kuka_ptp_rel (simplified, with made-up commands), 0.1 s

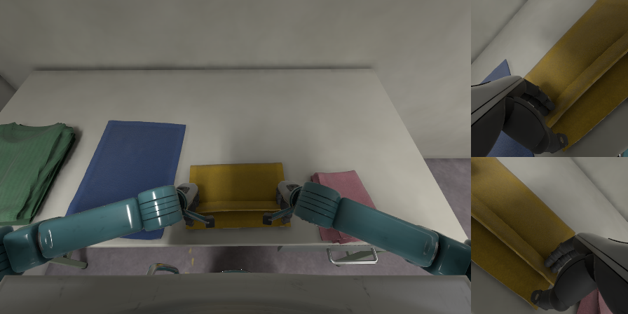R joints 22 37 -63 122 9 -86 68, 320 -131 833, -20 0 -98, 98 0 -20, 44, tips 15 18 124, 21 77 125, 4 77 125. L joints 28 37 -71 122 10 -87 74, 313 118 834, -21 0 -98, -98 0 21, 44, tips 15 -18 124, 21 -76 125, 4 -76 125. Torso joints 383. Base. Head 0 57. Camera 114 0 1426, 54 0 -84, 0 -100 0

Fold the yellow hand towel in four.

R: PTP_REL {A1 -0.36, A2 0.17, A3 -0.13, A4 0.43, A5 -0.36, A6 -0.12, A7 0.22}
R: GRIP(44.0)
L: PTP_REL {A1 -0.38, A2 0.12, A3 -0.16, A4 0.58, A5 -0.43, A6 -0.34, A7 0.24}
L: GRIP(44.1)
